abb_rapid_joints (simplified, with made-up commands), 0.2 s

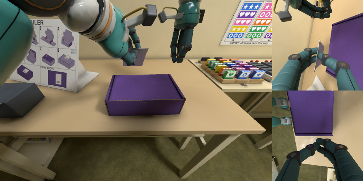R joints 87 41 -69 68 92 -95 44, 533 -147 921, -16 0 -99, 99 3 -16, 0, tips 0 -4 144, 12 4 146, -12 4 146. L joints 39 21 -37 125 4 -80 55, 497 6 959, 79 -34 -51, -57 -12 -81, 0, tips 0 6 144, 12 -4 146, -12 -6 145. Torso joints 477. Base. Head 0 38. Camera 194 0 1043, 79 0 -61, 0 -100 0
T_ROB_R: MoveAbsJ [87.1,40.5,-69.1,68.2,92.3,-95.1,43.6], v10, fine, tool0;
T_ROB_R: g_MoveTo 0.0;
T_ROB_R: Set_thumb [0.0,-3.9,143.9];
T_ROB_R: Set_index [11.5,4.4,146.0];
T_ROB_R: Set_middle [-11.5,4.0,146.1];
T_ROB_L: MoveAbsJ [38.7,20.6,-36.8,124.6,4.0,-80.0,55.4], v10, fine, tool0;
T_ROB_L: g_MoveTo 0.0;
T_ROB_L: Set_thumb [0.0,6.1,143.8];
T_ROB_L: Set_index [11.5,-4.2,146.3];
T_ROB_L: Set_middle [-11.5,-5.6,145.5];
Set_torso [477.4];
Set_base [0.0,0.0,0.0];
Set_head [0.0,38.0];

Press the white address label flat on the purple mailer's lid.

T_ROB_R: MoveAbsJ [87.2,40.6,-69.1,68.4,92.3,-95.2,43.6], v10, fine, tool0;
T_ROB_R: Set_thumb [0.0,-3.5,144.3];
T_ROB_R: Set_index [11.5,3.9,145.9];
T_ROB_R: Set_middle [-11.5,3.3,146.5];
T_ROB_L: MoveAbsJ [40.0,19.6,-42.6,121.6,0.2,-75.8,54.0], v200, fine, tool0;
T_ROB_L: Set_thumb [0.0,-19.8,126.5];
T_ROB_L: Set_index [11.5,20.3,132.4];
T_ROB_L: Set_middle [-11.5,14.4,134.0];
Set_base [0.1,-0.1,0.0];
